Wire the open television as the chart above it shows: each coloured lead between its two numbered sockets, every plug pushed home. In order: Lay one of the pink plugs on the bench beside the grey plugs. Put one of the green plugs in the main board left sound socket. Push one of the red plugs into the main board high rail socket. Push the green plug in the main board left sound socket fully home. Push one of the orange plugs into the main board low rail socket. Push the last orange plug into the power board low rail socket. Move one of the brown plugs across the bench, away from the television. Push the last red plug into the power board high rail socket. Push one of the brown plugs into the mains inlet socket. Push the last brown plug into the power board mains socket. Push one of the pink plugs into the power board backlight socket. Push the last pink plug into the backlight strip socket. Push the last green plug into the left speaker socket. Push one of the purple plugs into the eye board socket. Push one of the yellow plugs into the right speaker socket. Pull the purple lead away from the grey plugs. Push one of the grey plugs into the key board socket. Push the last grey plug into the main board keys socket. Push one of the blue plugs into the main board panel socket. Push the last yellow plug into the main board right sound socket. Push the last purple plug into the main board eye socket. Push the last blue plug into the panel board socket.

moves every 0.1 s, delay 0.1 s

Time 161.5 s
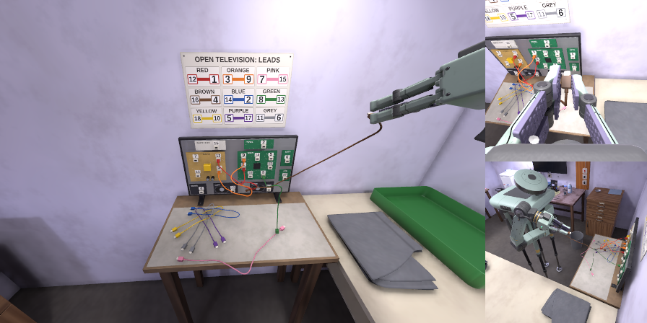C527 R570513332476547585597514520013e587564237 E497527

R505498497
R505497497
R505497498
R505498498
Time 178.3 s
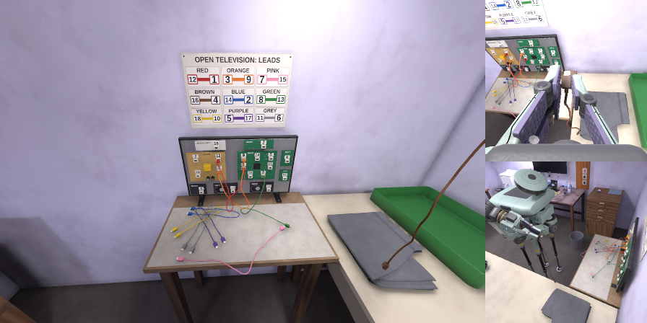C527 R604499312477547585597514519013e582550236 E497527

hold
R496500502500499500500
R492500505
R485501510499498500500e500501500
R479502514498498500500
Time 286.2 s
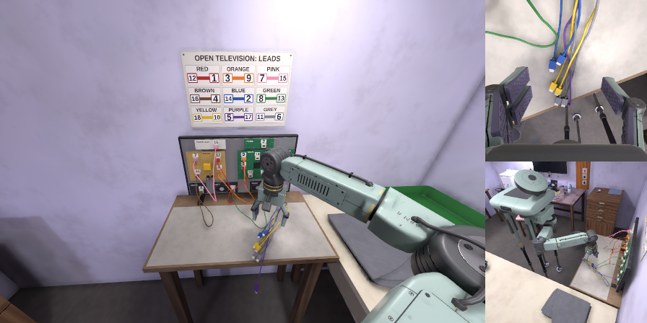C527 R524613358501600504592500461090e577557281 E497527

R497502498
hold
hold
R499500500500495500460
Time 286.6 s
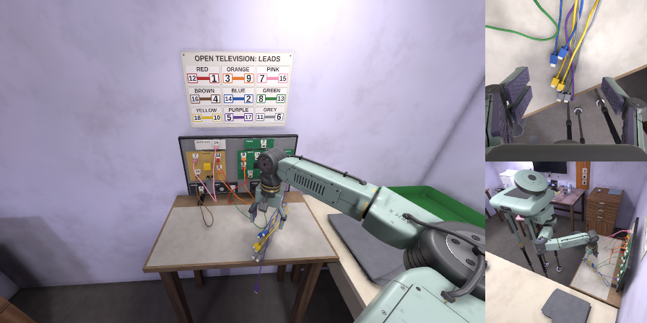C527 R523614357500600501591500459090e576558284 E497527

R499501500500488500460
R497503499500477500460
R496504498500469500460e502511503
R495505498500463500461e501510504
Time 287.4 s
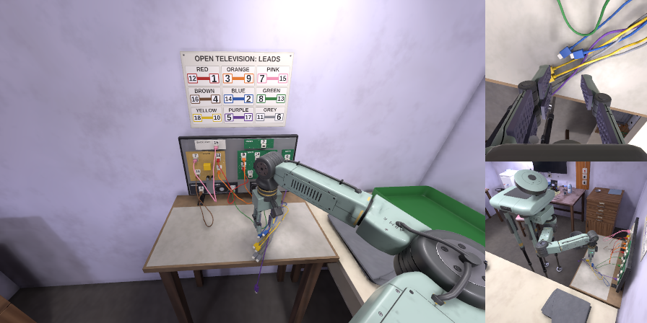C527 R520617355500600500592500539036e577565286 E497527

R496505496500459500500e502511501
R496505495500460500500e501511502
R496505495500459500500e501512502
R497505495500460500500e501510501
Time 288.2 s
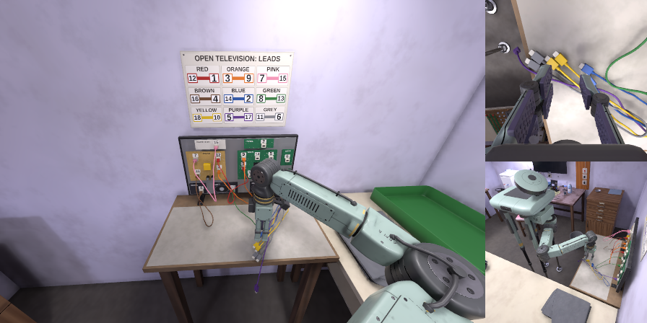C527 R517621352500600500497500600036e578574287 E497527

R499506495500460500500e501510500
R499505496500461500500e501510500
R499504496500464500500e502501497
R500503496500473500500e502488494
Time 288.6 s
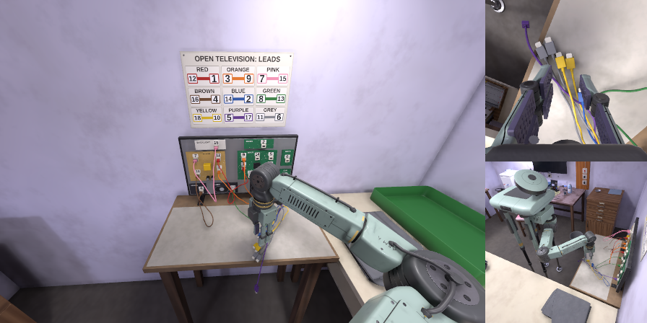C527 R516624349500600500444500583036e579578287 E497527

R500502497500482500500e501490496
R500501499500491500500
hold
hold
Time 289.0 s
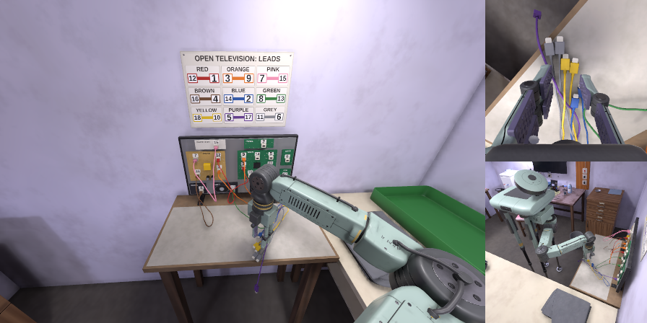C527 R516624349500600500426500567036e579575285 E497527

hold
R501500500
hold
R501501500
R501501500
hold
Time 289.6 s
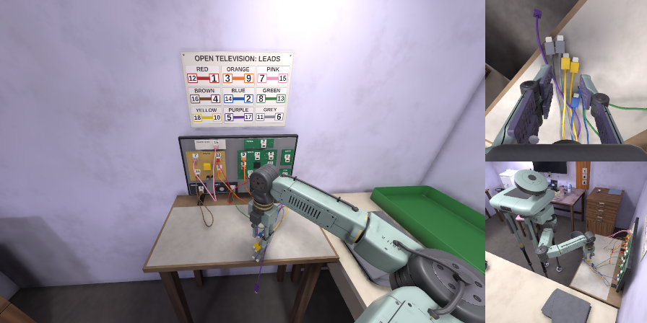C527 R517624349500600500426500568036e580576285 E497527

hold
hold
R504505503500500500474
R508510507
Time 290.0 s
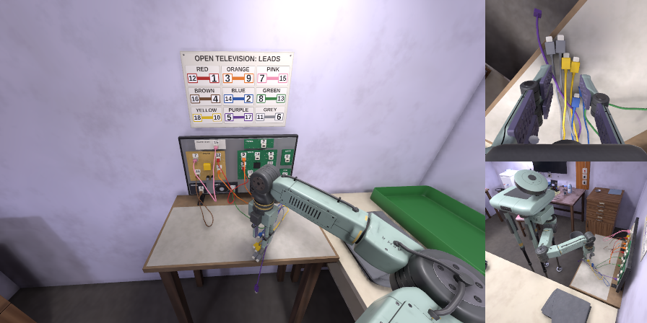C527 R517625349500600500426500568036e580576285 E497527

R509515508
R508517507e502508498
R505516504501500500500e502505497
R502511502
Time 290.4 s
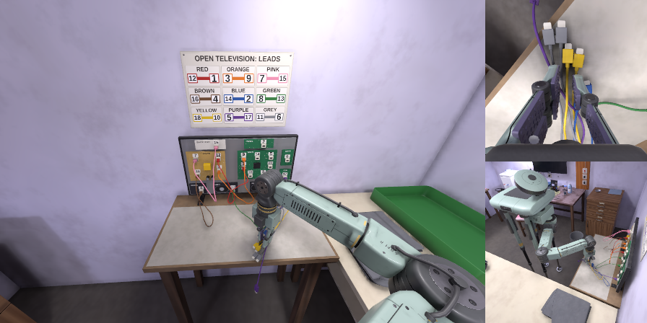C527 R521631352500600499426500568012e580579285 E497527

R500505500
hold
hold
R500500500500500500491
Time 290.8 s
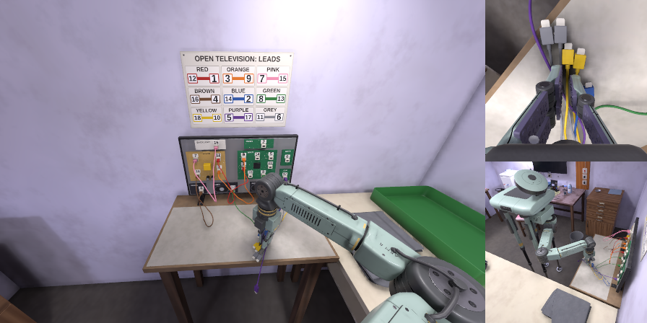C527 R521633352500600500426500568009e580580284 E497527

hold
hold
hold
R500499500
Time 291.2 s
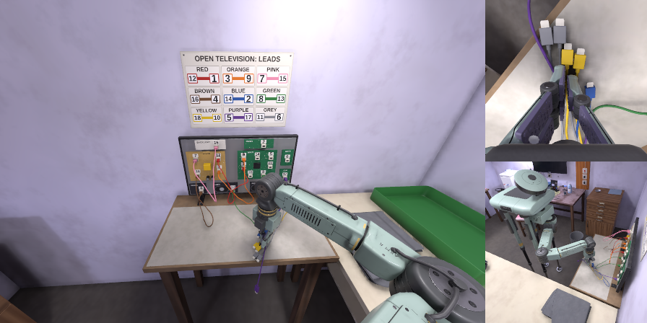C527 R521633352500600500426500568001e580580284 E497527

R500493500
R500488500
R500490500
hold
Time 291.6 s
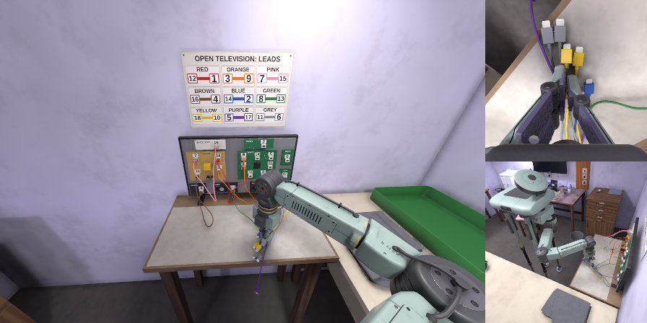C527 R521630352500600500426500568001e580579284 E497527

hold
hold
hold
hold
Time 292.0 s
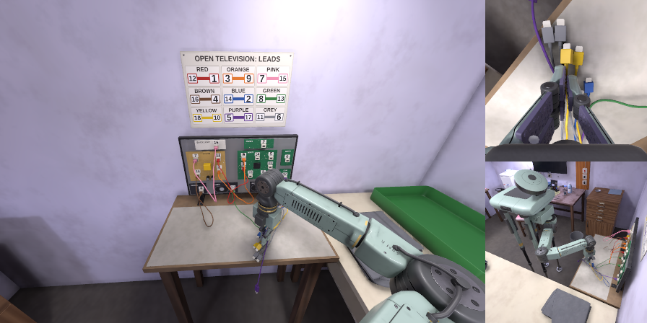C527 R521630352500600500426500568001e580579284 E497527

hold
hold
hold
R496495503500504500500
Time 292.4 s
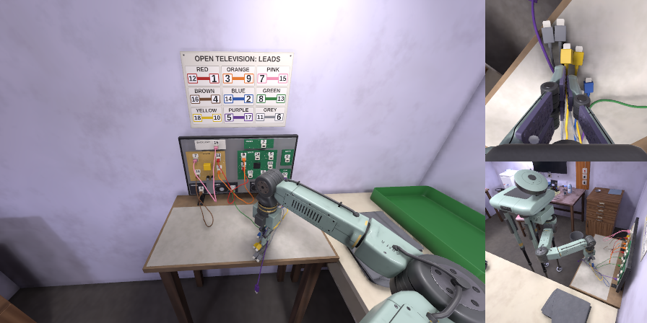C527 R521630352500600500426500568001e580579284 E497527

R491491507500510500500
R482492513500518500500
R475497516500524500500e485490524
R475507515500523500500
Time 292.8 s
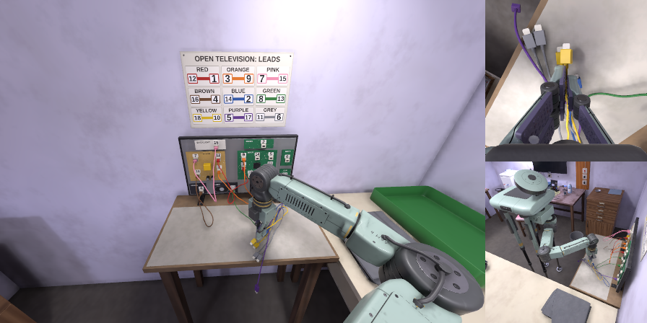C527 R515627356500600500441500580001e578577289 E497527

R480515511500519500500
R488515506500513500500
R495511503500507500515
R498505501
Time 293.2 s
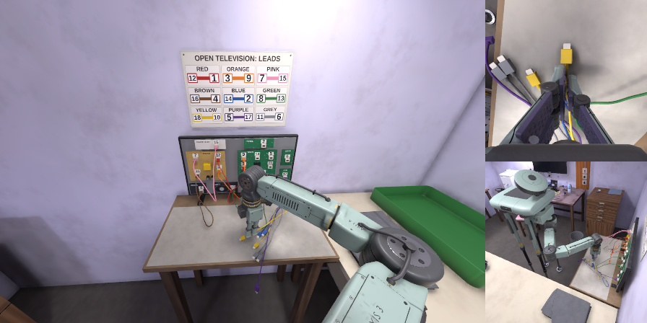C527 R508632360500600500462500593001e573576297 E497527

hold
R500500500
hold
hold
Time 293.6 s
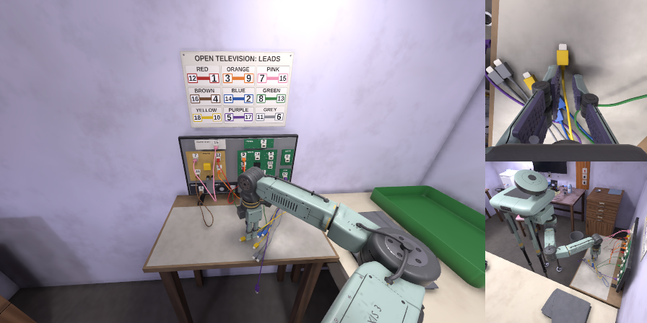C527 R508633360500600500463500593016e572577297 E497527

R500498500500500500506
R500488500
R500478500
R500472500e498485500
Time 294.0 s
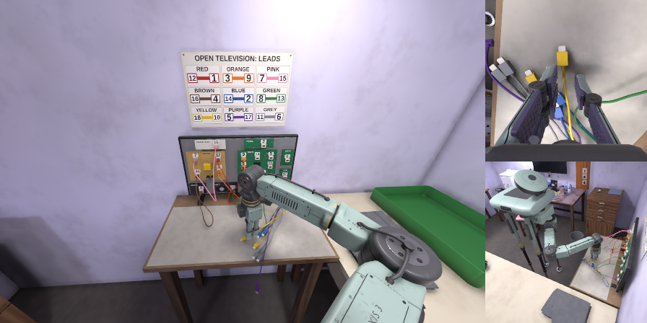C527 R508630360500600500463500593022e572576297 E497527

R500474500e498483499
R500483500e499489499
R500494500
hold
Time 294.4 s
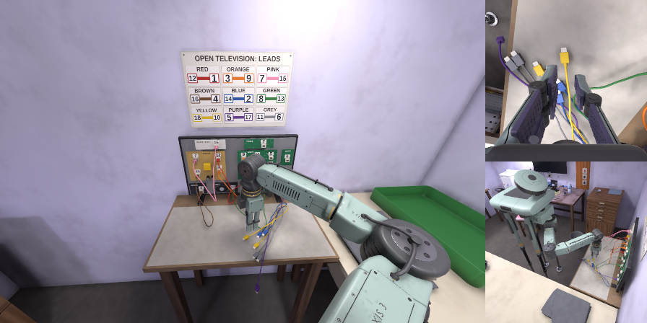C527 R508621360500600500463500593022e572571297 E497527

hold
R500501500497500504500
R499501500494499510500
R499501500488497517500
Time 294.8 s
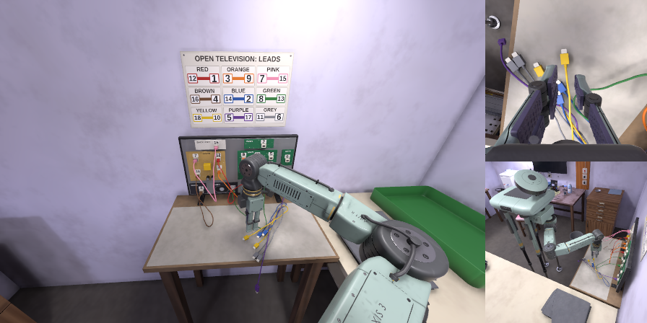C527 R508621360496600497463501593022e572572297 E497527

R498501499483496523500
R497504499481497524500
R497505499482498523500e494529509
R498505500487498517500e495517506
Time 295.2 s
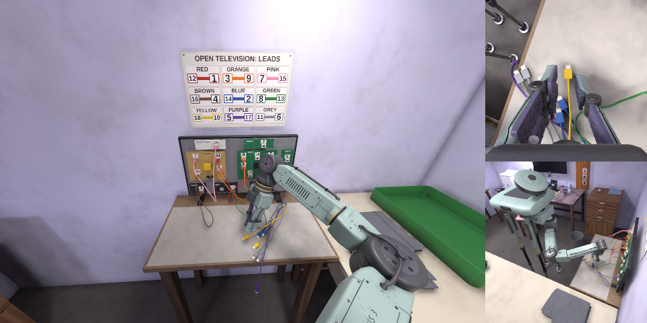C527 R507622360466590473457510590022e572584299 E497527

R499504500492499510500e498506502
R499502500496500504500e499500501
hold
hold
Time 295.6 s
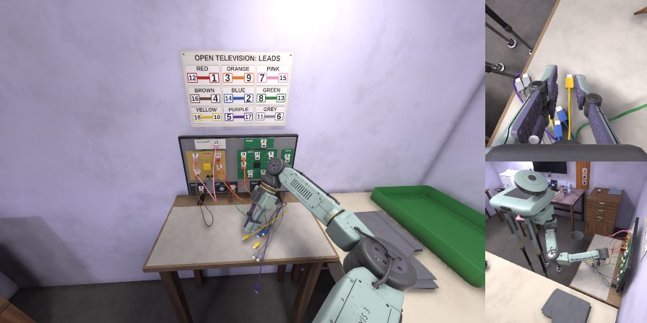C527 R506623360455581463454514588022e570588300 E497527

hold
R500507500500499500500
R500514499
R499520499500498500500
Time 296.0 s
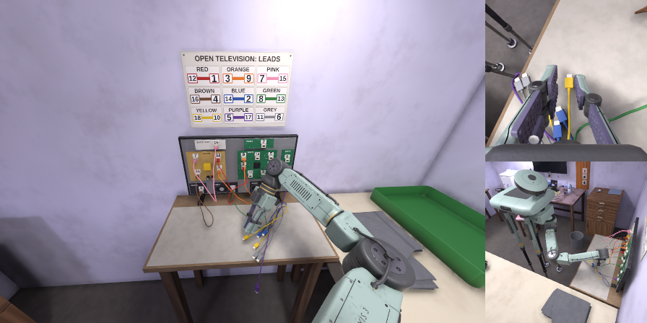C527 R506625360455581463453514587022e570589301 E497527

R499521499501498499500
R499517499
R499512499e500503500
R500505500e500500500
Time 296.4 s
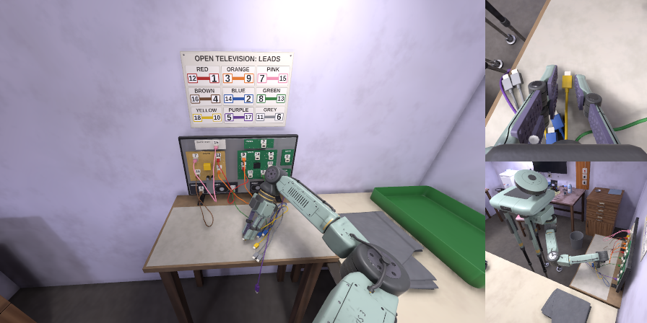C527 R506633359456582463452514587022e570593300 E497527

Re500500500
hold
hold
R500500500500500500478
hold
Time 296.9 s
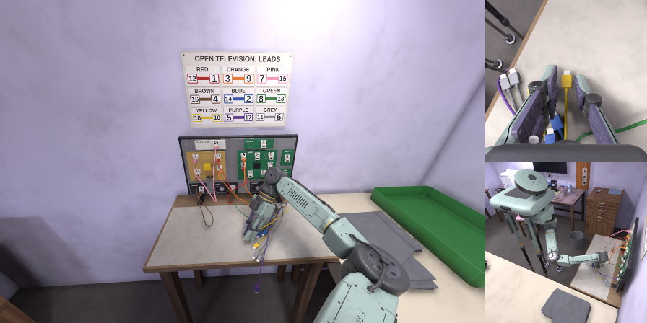C527 R506634359456582463452514587022e570594300 E497527

hold
hold
hold
hold
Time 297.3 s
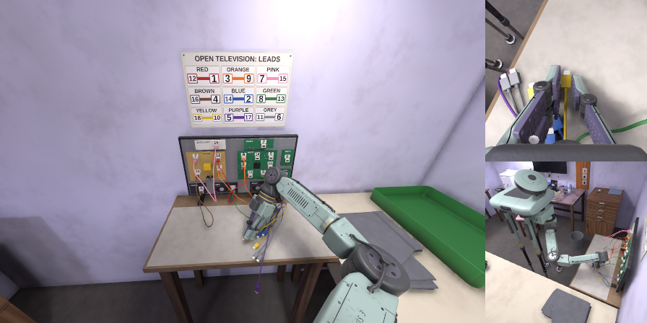C527 R506634359456582463452514587014e570594300 E497527

R500499500
R501492501
R502485501
R502481501e500487502
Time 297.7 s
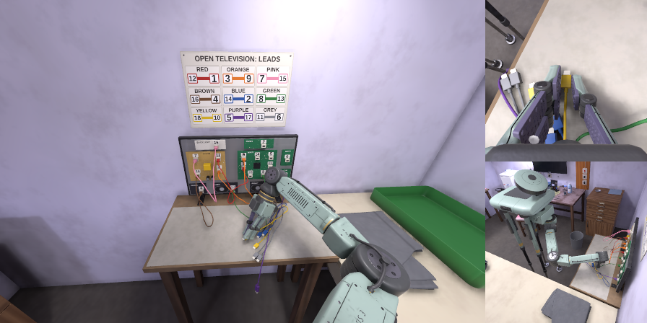C527 R506632359456582463452514587013e570593300 E497527

R501482501
R501489501
hold
R500500500
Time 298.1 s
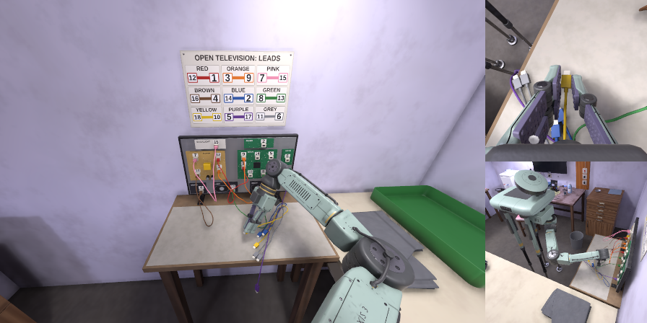C527 R507625360456582463452514587013e570588301 E497527

hold
R500499500500501500500
R501493500500506501500
R504486501499513502500
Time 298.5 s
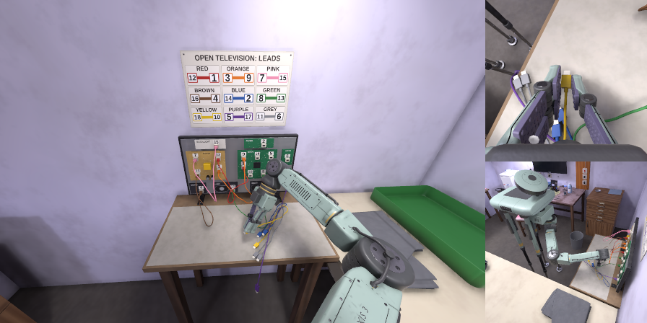C527 R507624360456582463453514587013e570588301 E497527

R511481504499525502500e518494475
R520481507499534503500e524496463
R529485512500541504500e526499456
R534491516500543504500e524502453
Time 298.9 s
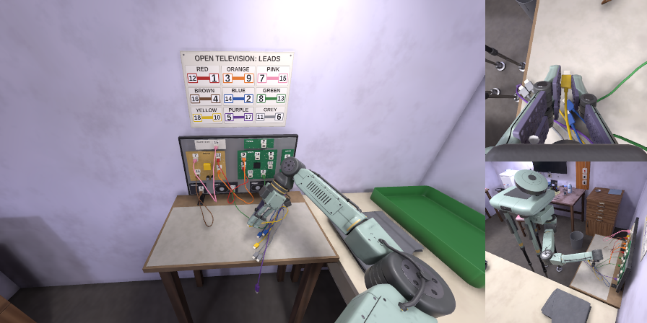C527 R513618362442580483490514599013e577588291 E497527

R534496519501543504500e520503454
R532496522501543503500e516501457
R529497523502543503500e512496463
R526499524502543502500e510490467
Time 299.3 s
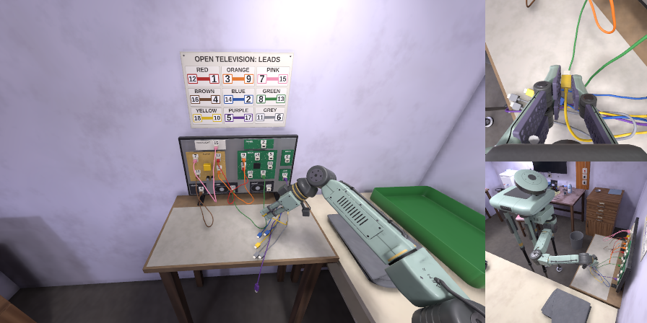C527 R526616371440577523550514585013e585588273 E497527

R519502528503543502500e506482476
R510505531503543501500
R505507536504541501500
R503507540504536500500
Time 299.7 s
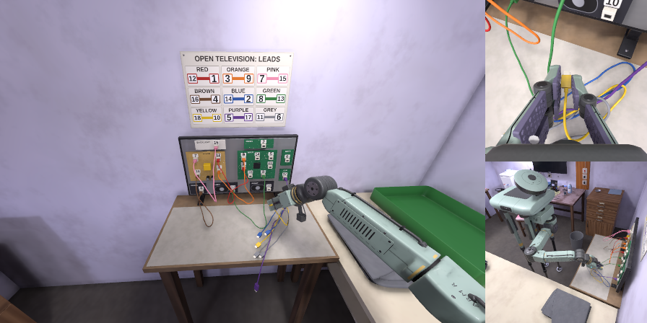C527 R534617383464574557591514540013e588580263 E497527

R503504540503526500500e489477530
R503501538502516500500e488487532
R502500528501507500500e491495524
R500501518
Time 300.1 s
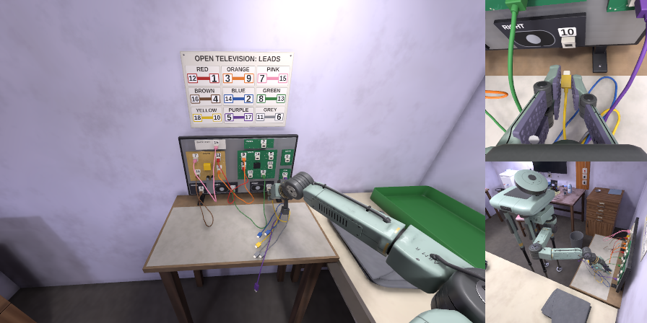C527 R535618399484571568599514509013e584571274 E497527

R499501508
R499501502500500499500
hold
hold
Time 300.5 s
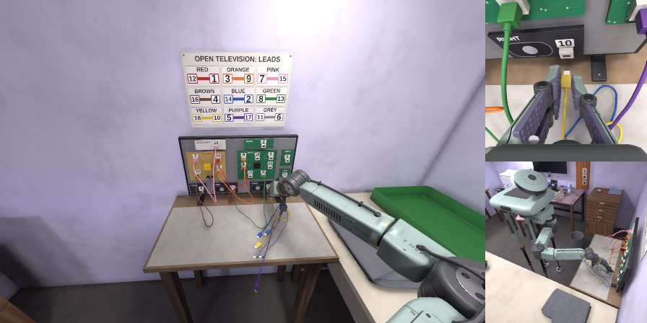C527 R535618402485571568599513508013e582571278 E497527

hold
hold
hold
hold
